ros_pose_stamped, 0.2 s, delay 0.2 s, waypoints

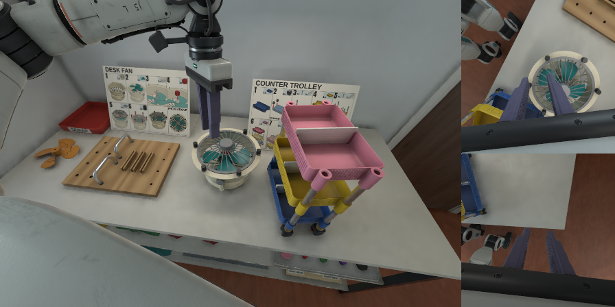R 519 -401 344, 0 0 -100, 18 -98 0, 32. L 445 215 305, -14 -4 -99, 57 81 -12, 36. Base. Head 23 48. Camera 143 31 599, 62 26 -74, 39 -92 0
right_pose: {position: {x: 0.5191, y: -0.4007, z: 0.3437}, orientation: {x: -0.996, y: -0.089, z: -0.002, w: 0.001}}
right_gripper: {position: 0.0325}
left_pose: {position: {x: 0.4449, y: 0.2152, z: 0.3050}, orientation: {x: -0.304, y: -0.950, z: 0.041, w: 0.063}}
left_gripper: {position: 0.0358}
base: {forward: 0.0000, left: 0.0000, turn_left: 0.000}
head: {pan: 0.401, tilt: 0.837}

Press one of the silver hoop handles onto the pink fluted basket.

right_pose: {position: {x: 0.5190, y: -0.4011, z: 0.3436}, orientation: {x: -0.996, y: -0.089, z: -0.002, w: 0.002}}
left_pose: {position: {x: 0.4205, y: 0.3095, z: 0.2629}, orientation: {x: -0.206, y: -0.973, z: 0.045, w: 0.096}}
base: {forward: 0.0000, left: 0.0000, turn_left: 0.001}
